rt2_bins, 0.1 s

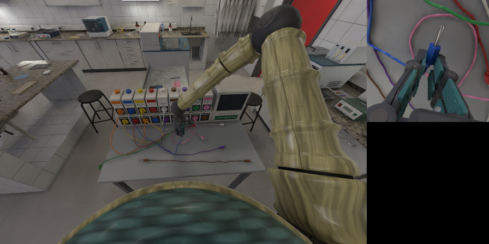R 653 -21 88, -1 -3 -100, 84 -54 0, 14. Camera 129 -7 777, 67 -4 -74, -7 -100 0

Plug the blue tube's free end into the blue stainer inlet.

0 126 138 132 127 129 114 254
